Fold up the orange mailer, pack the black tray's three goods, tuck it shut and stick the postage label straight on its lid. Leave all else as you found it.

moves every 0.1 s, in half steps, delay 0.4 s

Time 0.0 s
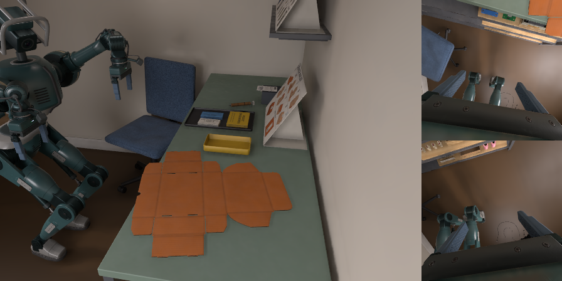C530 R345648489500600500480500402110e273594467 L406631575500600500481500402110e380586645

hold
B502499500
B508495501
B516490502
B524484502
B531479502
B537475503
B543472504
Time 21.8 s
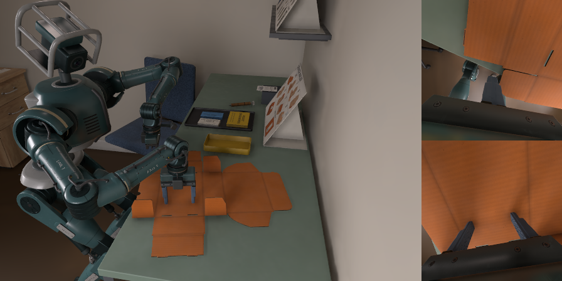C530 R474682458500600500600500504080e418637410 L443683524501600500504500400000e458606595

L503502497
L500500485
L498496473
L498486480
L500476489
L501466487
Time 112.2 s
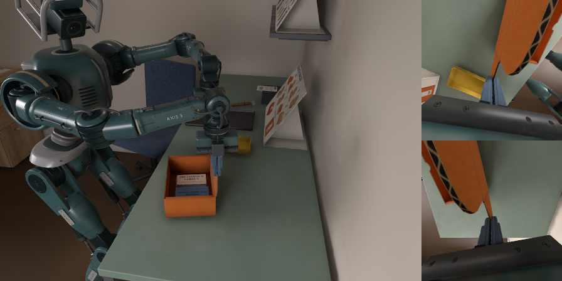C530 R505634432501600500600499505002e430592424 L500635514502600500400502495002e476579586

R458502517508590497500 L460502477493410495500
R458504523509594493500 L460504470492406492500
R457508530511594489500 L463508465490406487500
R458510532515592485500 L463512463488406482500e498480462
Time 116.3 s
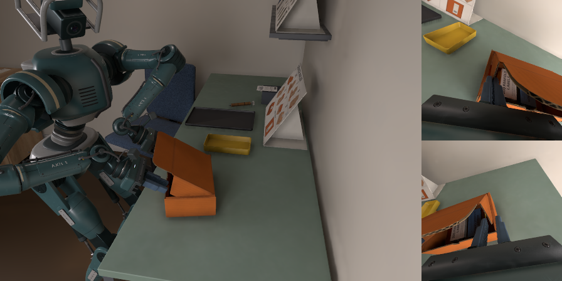C530 R467652438584554505500509400018e362609391 L468658499583555505511492401002e465580536

R573494496462446519500 L502500501499500497500
R583496509456440523500
R590496518451432525500
R588500539448426526500
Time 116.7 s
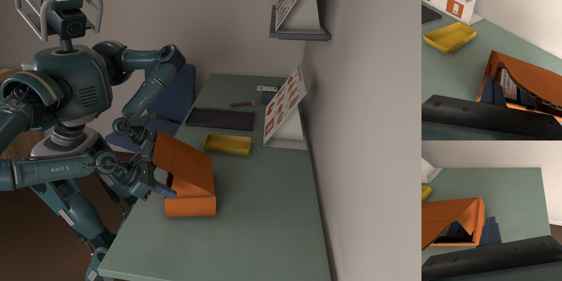C530 R476649426576564513523492403000e366603390 L468658499583555505511492401002e465580536

R578508557447426528500 L500500500501500498516
R558516574445428527500
R535522588446428525500
R517530600455442520500e591482588 L482486497
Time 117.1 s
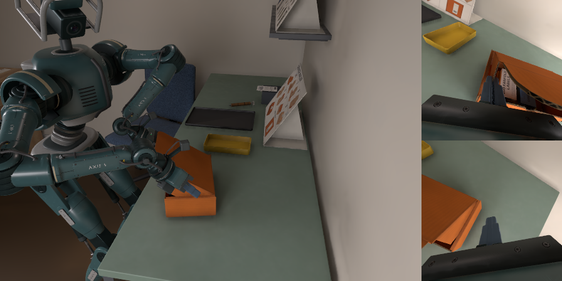C530 R493648427556580521564473428000e391602394 L468658499583555504511491401002e465580536

R507534607470460514500e571490580 L455466494500498500522
R505546606484480506500 L440458488499500513500
R505560597495494502500 L440464483499502528500
R508570573 L448468478497504549500
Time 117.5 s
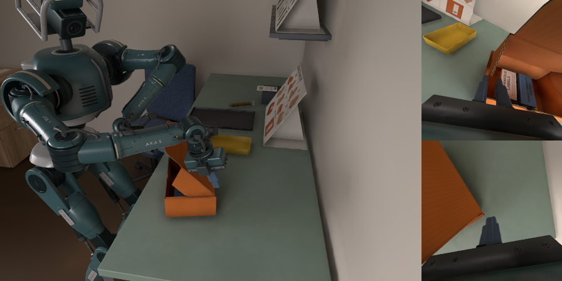C530 R506651442529595510595473484000e420599412 L468658499584555505511492401018e465580536

R511570541 L453466472498506566500
R506562518 L463462463498506577500
R500550506 L473460456496506581500e532516568
R497534501 L485460448496506583500
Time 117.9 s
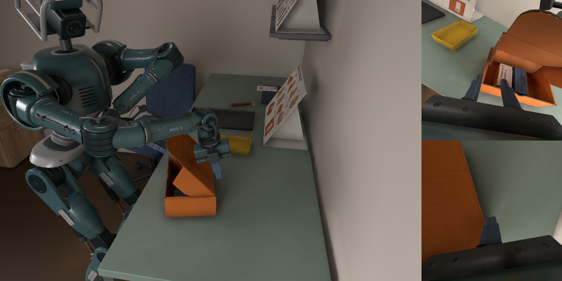C530 R508660464521598501598479505000e432600427 L457651496578562504511492401040e464577536

R498518499 L497460445496506581500
L506464444496506581500
L512466446495506578500
R501506498 L510476461497506555500
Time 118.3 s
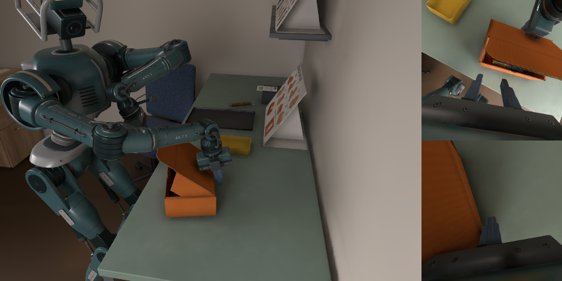C530 R509672470520598501598480505000e434607433 L449643489537593501510497401040e471578550

hold
L500500496498500504500
hold
L500500500500500500500
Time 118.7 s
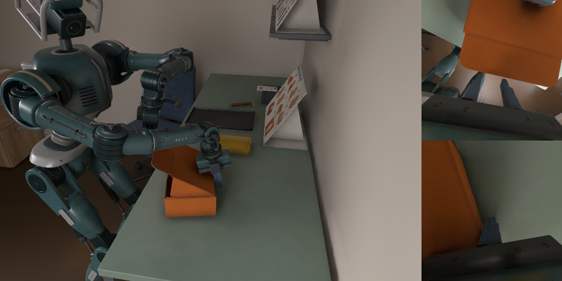C530 R509674470520598501598480505000e434607433 L450635478479598499507500400040e474588552

L504508502
L510520502
L511530500502498496500
L506536500501498492500
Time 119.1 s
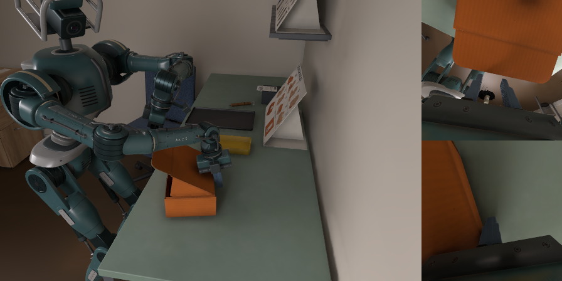C530 R509674470520598501598480505000e434607433 L450634475469595498506500400040e473591551

L506542500501498487500
L508546501501498481500
L513554501502498475500
L514562502502498470500
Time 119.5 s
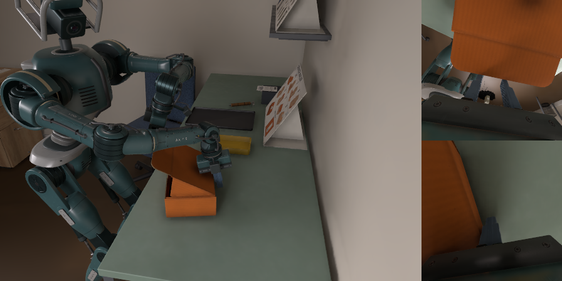C530 R509674470520598501598480505000e434607433 L451637476469595498506500400040e473592551

L525566502503498467500e497498492
R494506500500498500500 L536566502503498467500e498496488
L544554503504498476500
L548540505
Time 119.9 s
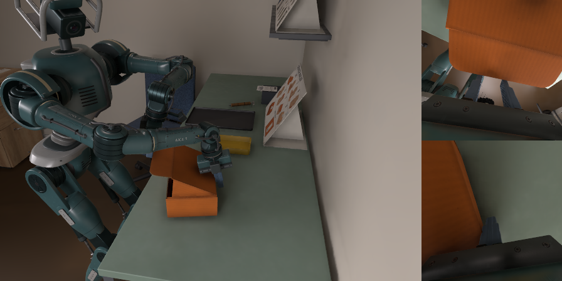C530 R510674470521598501598479505000e434607433 L449645476479598499505500400040e473594550

L548526505
L546514504
L540506504
L536502502
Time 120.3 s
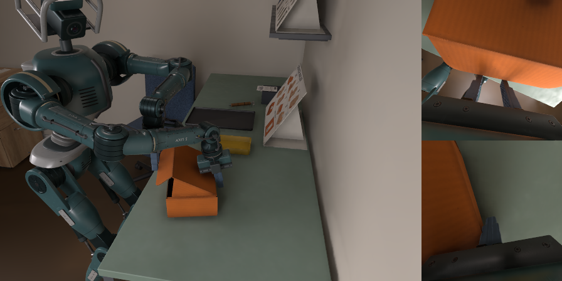C530 R510674470520598501598480505000e434608433 L454658476498600500506500400040e472595549

R499512502500498494500 L525500502499498491500
R503516503502498490500e495504491 L513498501500498480500
R505520504502500486500e494506489 L500498500501500472500
R507522503501500483500e491508485 L496498498502500468500
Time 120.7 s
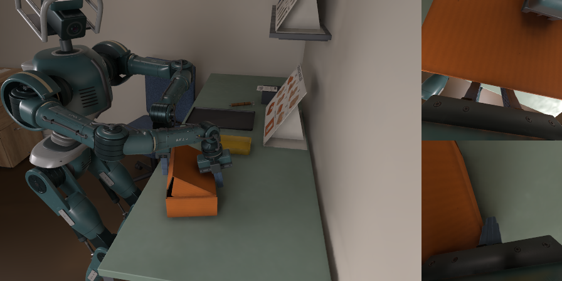C530 R509674470520598501598480505000e434608433 L461662476499600500506501400040e473597550

R506516500501500481500 L489500500502500470500
R507510499502500479500 L483498499502498475500
R507510499501500483500 L475494498501498481500
R504510500501500487500 L464488498501500487495
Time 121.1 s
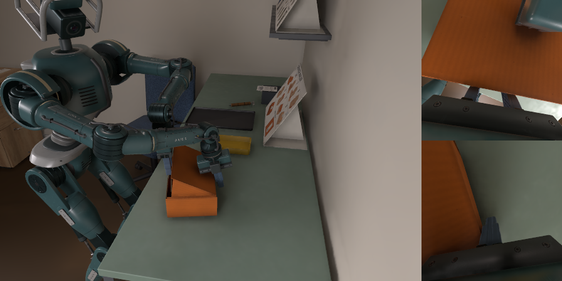C530 R510674470524597501597476505000e434607432 L464662476510599500506500400040e473595549

R504508500502500486500 L461480525
R509506499502500479500 L467470562501500498500
R512504498502500475500 L486464596503502497500e522464566
R513502499501500472500 L500464615506508496500e523456585
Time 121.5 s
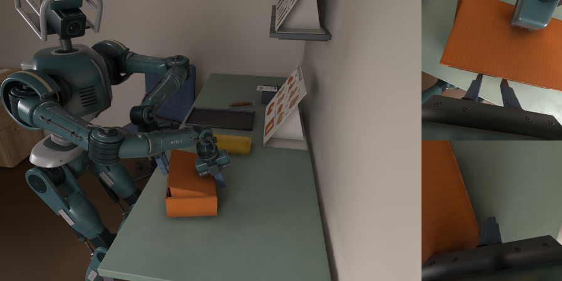C530 R512675471535594502594465505000e432608429 L460661476528596501506500400040e471591544

R513502499503500473500 L520472623514516493500
R511500500502500475500 L540480623520526489500
R507502499501500481500 L557490617522532488500
R504508500 L570496614525532487500
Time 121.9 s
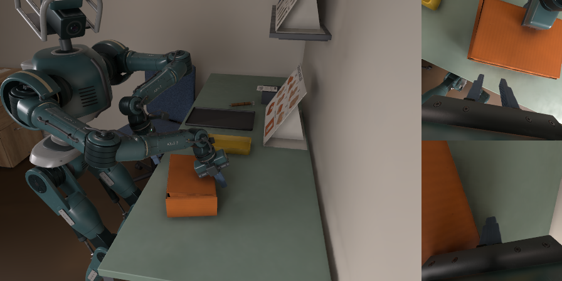C530 R514674471545589503589454505000e430609426 L454655488532595502505500400035e473586550

L575500612525532487500e492478607
L576500608525532487500e483478608
L578500609525532487500e474480615
R503510499 L576502608523532486500e464490617
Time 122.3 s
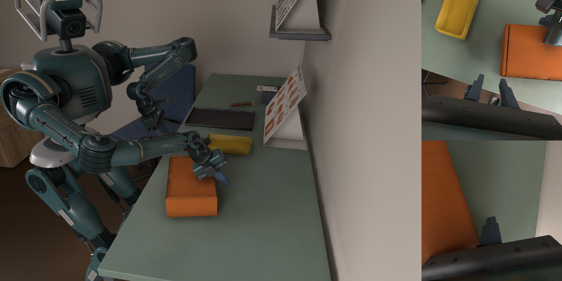C530 R516673471558581503581442505000e427610423 L461650513540592506489511401035e476579572

R498488499 L576500608524532484500e455502624
R493454497 L574500607524534484500e441532629
R481418488501500503500 L574500607523532486500e426556636
R469400476499500517500 L574500609523532486500e410566627
